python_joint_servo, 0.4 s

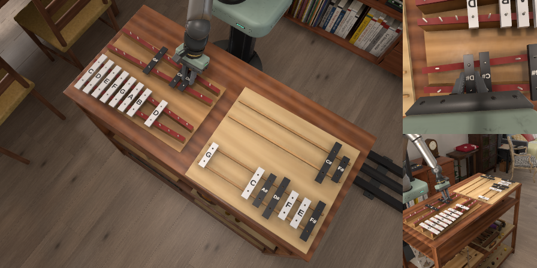R joints -11 19 6 131 -33 13 46, 477 106 916, 34 1 -94, 3 -100 0, 22. Torso joints 521. Base. Camera 900 503 1942, -26 -21 -94, -59 81 -2
arm.servo_j([-0.184, 0.338, 0.108, 2.278, -0.582, 0.220, 0.801])
arm.gripper.move(0.022)
torso.move(0.521)
base.move(0.000, 0.000, 0.000)

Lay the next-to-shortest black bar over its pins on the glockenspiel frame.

arm.servo_j([-0.203, 0.348, 0.088, 2.281, -0.596, 0.206, 0.817])
arm.gripper.move(0.013)
